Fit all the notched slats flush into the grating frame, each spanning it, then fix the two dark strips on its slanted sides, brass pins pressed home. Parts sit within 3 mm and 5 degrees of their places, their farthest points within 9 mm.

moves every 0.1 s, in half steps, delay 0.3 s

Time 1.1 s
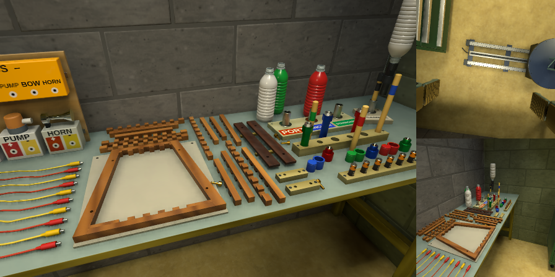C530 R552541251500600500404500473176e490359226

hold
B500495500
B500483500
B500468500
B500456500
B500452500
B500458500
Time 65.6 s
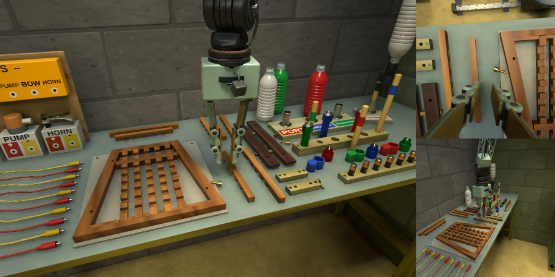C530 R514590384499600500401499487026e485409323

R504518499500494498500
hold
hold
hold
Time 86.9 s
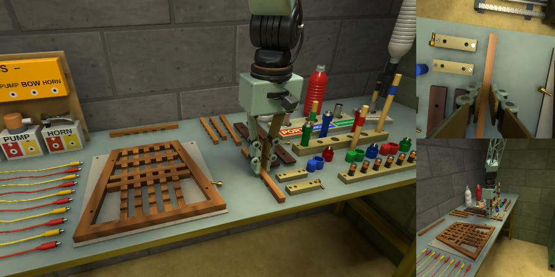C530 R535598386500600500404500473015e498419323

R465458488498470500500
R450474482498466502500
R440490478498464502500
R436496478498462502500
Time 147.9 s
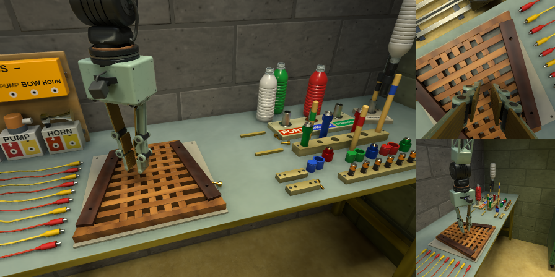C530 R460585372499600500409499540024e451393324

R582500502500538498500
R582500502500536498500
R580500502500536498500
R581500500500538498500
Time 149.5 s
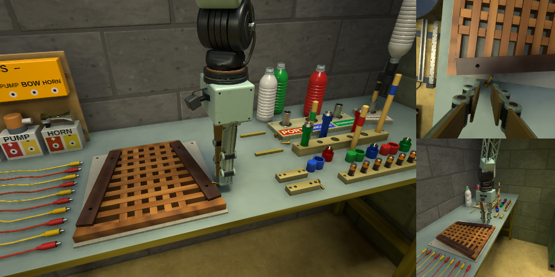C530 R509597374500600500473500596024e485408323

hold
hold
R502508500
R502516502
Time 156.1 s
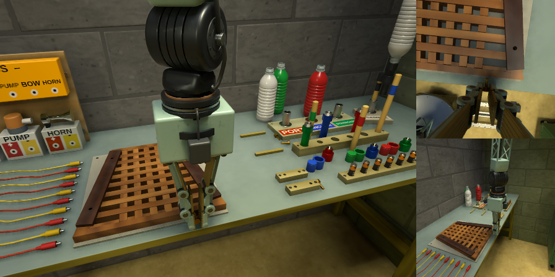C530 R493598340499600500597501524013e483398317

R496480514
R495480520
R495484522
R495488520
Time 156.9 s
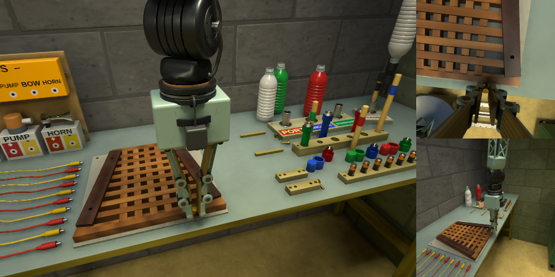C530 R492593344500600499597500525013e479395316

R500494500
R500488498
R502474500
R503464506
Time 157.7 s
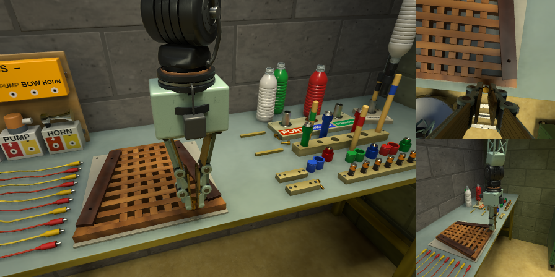C530 R492587347500600500597500524012e477390313

R519512555
R512520532
R506520515
R501514504
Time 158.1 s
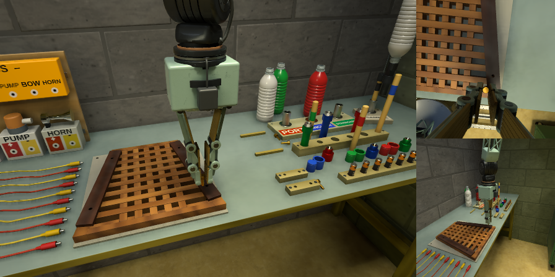C530 R497584360499600498597502524012e477393315

hold
hold
hold
R500502500
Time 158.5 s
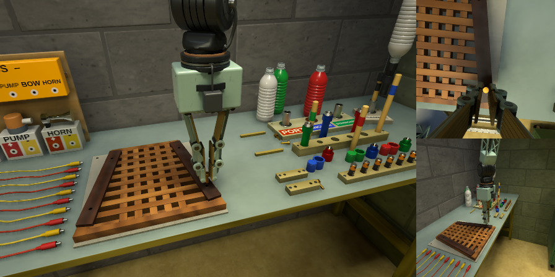C530 R499587364500600500597501524012e478396318

R500504500
R500508500
R500510500
R500512500
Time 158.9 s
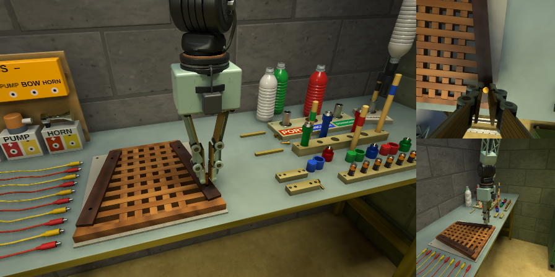C530 R499588364500600500597500524012e478397318

R500510500
R500510498
R500510498
R500510500
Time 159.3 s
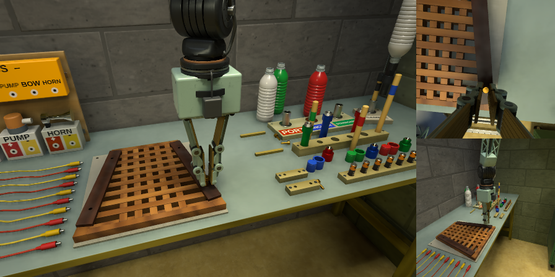C530 R499590364500600500597500524012e479398319

R500510500
hold
hold
R500502498500500498500
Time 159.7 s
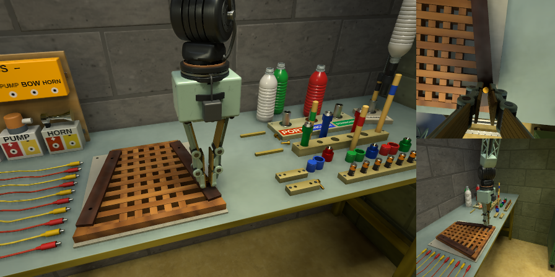C530 R499592364499600500597500524012e479400320

hold
hold
R500502498498500502510
R500502498498500502506
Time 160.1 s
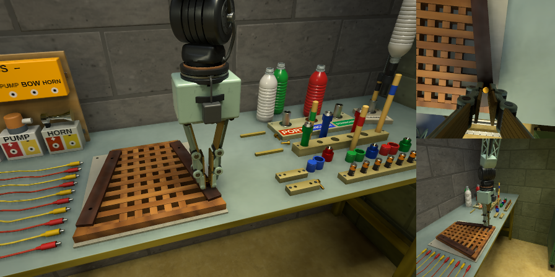C530 R499592364500600501597499524012e479399320

hold
hold
R500496500
R500482500
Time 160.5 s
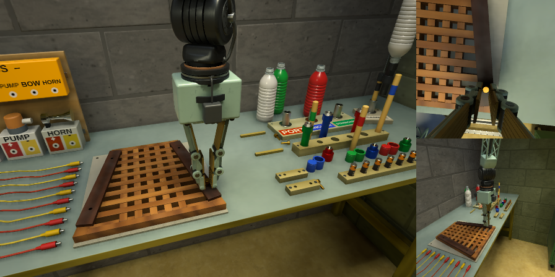C530 R499592364499600500597501524019e479400320

R498470500
R486476500
R476494501
R480508501
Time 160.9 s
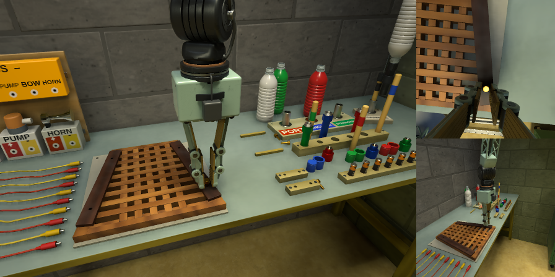C530 R499589364500600500597500524019e478397318

R492512499
R500514500500500500500
R500514500
R500516500
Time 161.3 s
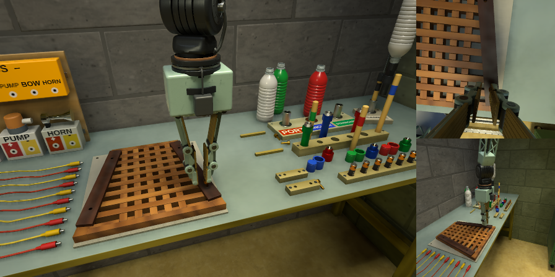C530 R495589364500600500597500524019e476397319

R500520500
R500522500
R498524500
hold
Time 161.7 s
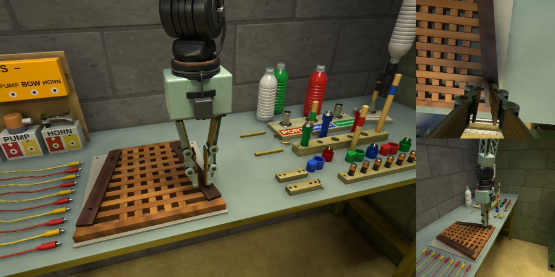C530 R495590364501600500597499524018e476398320

R498516500
hold
hold
R498496500500496502500
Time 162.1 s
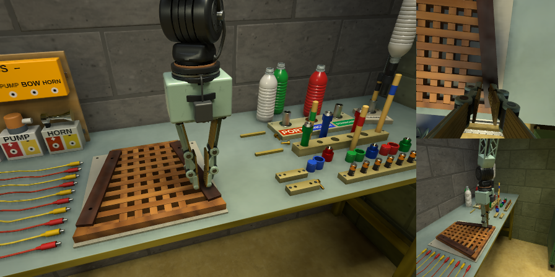C530 R495591364501600500597499524018e476399321

R506476501500492502514
R542464503500484502500
R580466504500476502500
R602484507500470502500
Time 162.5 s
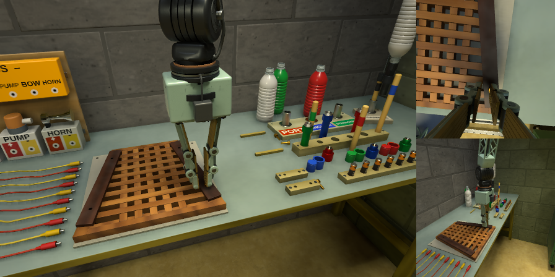C530 R495591364501600500597499525019e476398320

R608494506500468502500
R610500508500468500500
R612502508500470498500
R610500508502470498500
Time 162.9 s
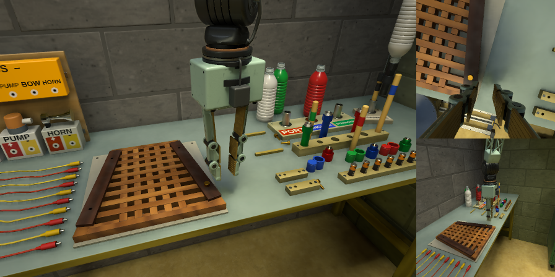C530 R515585365499600500589501545033e487398314

R610500506502468496500
R610500506501468496500
R610500508501470496500
R612502506502470496500
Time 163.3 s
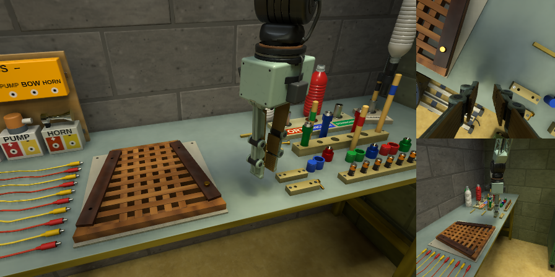C530 R538585367498600500576501565033e501404311

R610506506502468496500
R600520507502470496500
R584538507501472496500
R554546503501478496500
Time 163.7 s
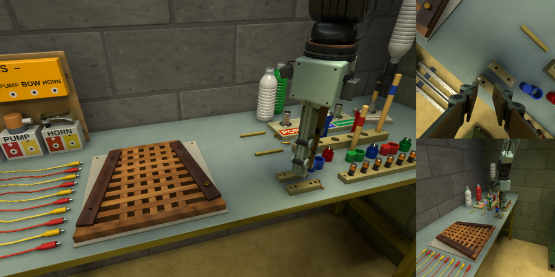C530 R561585368498600500559501581033e513412308

R526544503503484494500
R508532503
R500522500
hold
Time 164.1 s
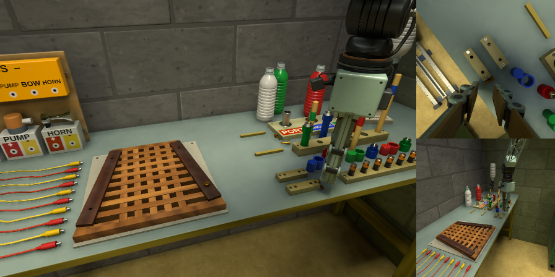C530 R574593370498600500545501589033e521424308

R498502500500500498500
hold
hold
R504502502
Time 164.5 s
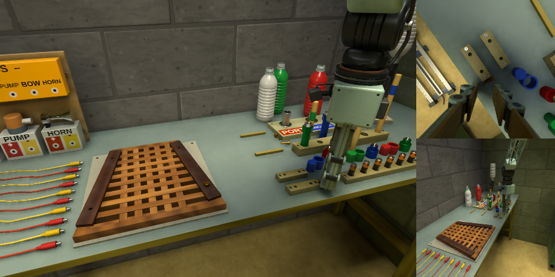C530 R574596369500600500544500590033e521425309

R508506503
R508512503
R504518501
R500518500
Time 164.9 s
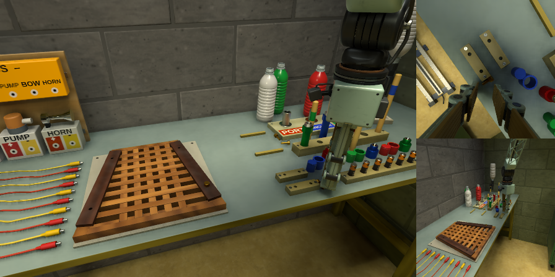C530 R574596370500600500544500590033e521425309

R500518500
R500512502
R501506504
R503500508
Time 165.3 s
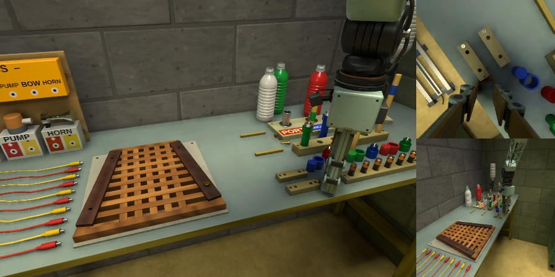C530 R575600370500600500544500590033e523428310

R505500511
R507500511
R507500511
hold
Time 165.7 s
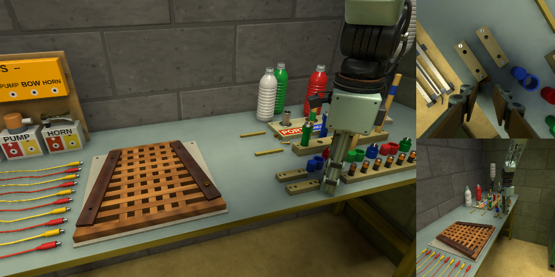C530 R575601371500600500544500590033e523429310

hold
hold
R500500500500500500467
R500500500
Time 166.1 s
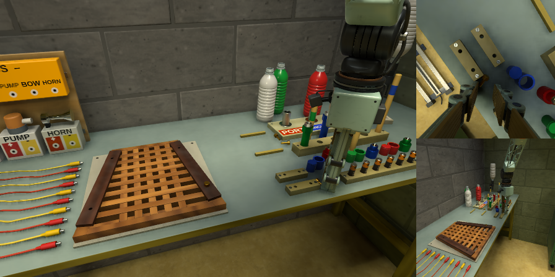C530 R576601373500600500544500590033e523431311

hold
hold
hold
hold
hold
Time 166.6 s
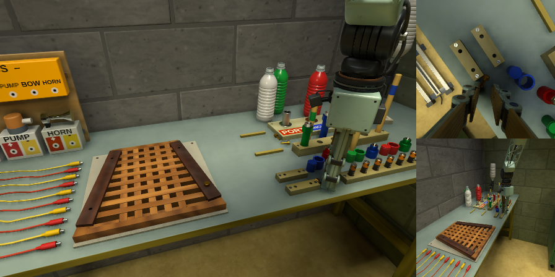C530 R576601373500600500544500590012e523431311

hold
hold
hold
hold
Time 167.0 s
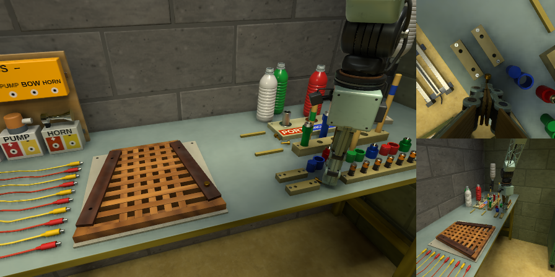C530 R576600373500600500544500590000e523431311

hold
hold
R500500500
hold
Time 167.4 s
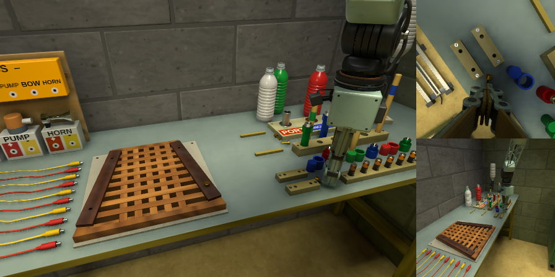C530 R576600373500600500544500590000e523431311

hold
hold
hold
hold
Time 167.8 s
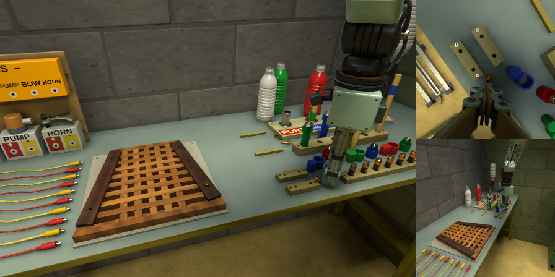C530 R576600373500600500544500590000e523431311

R500500500500500500513
R500500502
R495502505
R489508509
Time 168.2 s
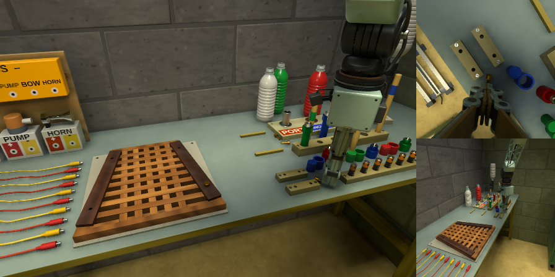C530 R576600373500600500544500590000e523430311

R489512509
R493512505500500500487
hold
hold
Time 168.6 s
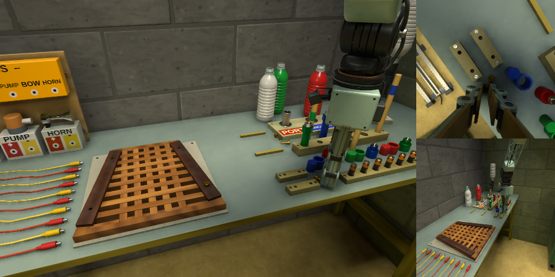C530 R575601374500600500544500590013e522431312

R500502500
hold
hold
hold
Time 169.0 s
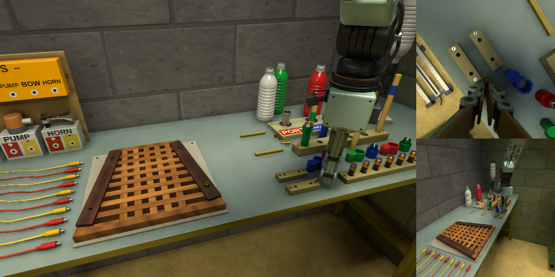C530 R575601374500600500544500590005e522431312

hold
R500484500500498500500
R496466499500496500500
R474450499500486502500
R446452497498474502500
R424468496498466500500
R410486495498464500500
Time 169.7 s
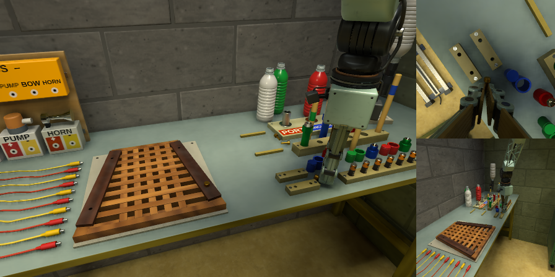C530 R574597374500600501542499591005e520426311

R406500496498464502500
R404500496498466504500
R406498492498466504500
R415502485498464504500
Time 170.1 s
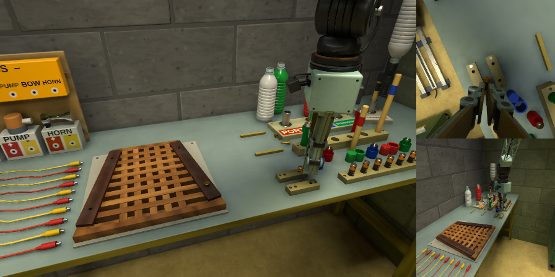C530 R558591373501600501518499598005e510415313

R457506470499464504500
R503516458499466504500
R525534463499472504500
R521550478500480502500
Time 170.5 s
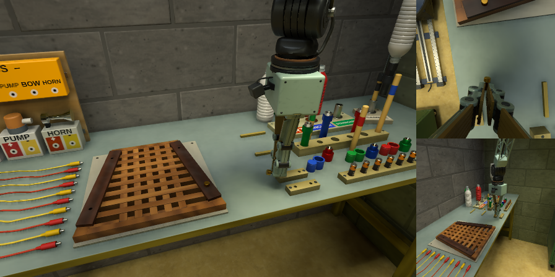C530 R539591371501600500492500600005e501409314

R511546493498490500500
R504528499
R500510500
R500502500500500498519
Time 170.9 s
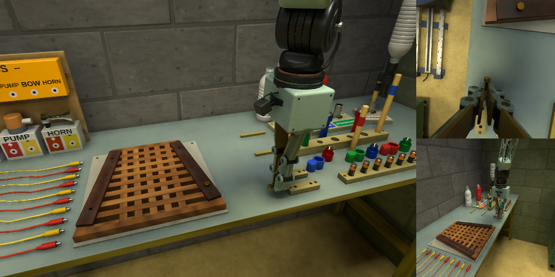C530 R543599364499600500474499597005e508415314

hold
hold
hold
hold
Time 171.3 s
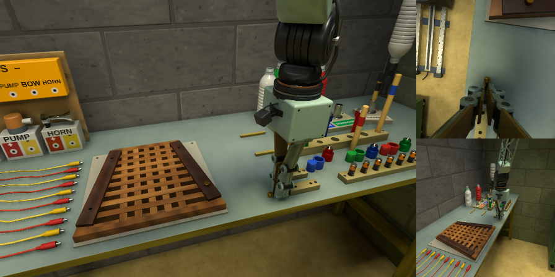C530 R543601365500600500474500596005e507416315

hold
R498500500
R486498496
R475498493
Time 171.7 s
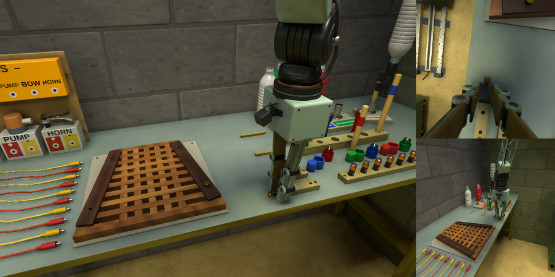C530 R543601365500600500474500596025e507416315

R469498492
R473500492
R484500496
hold
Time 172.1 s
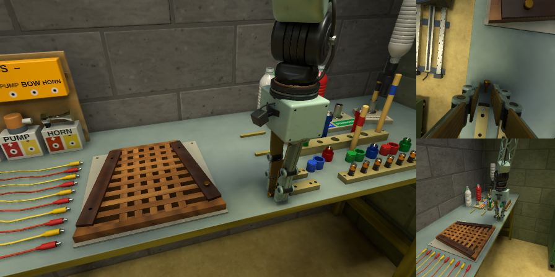C530 R539601364500600500474500596025e505414315

hold
hold
R500498500
R500500500500500500475
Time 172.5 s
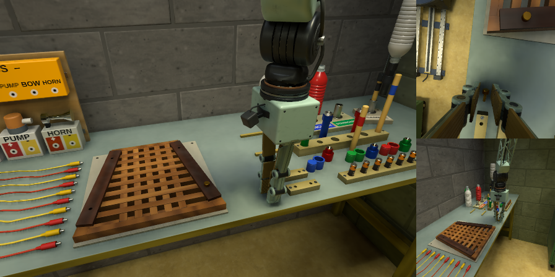C530 R537601363500600500474500596025e504413315

hold
R500500500
hold
hold
hold
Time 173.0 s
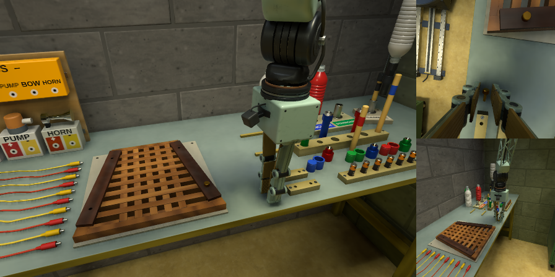C530 R537601363500600500474500596020e504413315

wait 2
R502490500
R506480503
R517482506
R527496508
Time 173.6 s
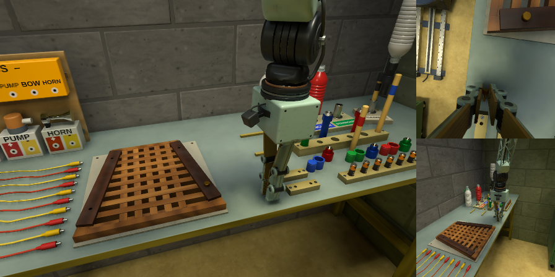C530 R537601363500600500474500596013e504413315

R524510505
R512512504
R508508503
R510502501
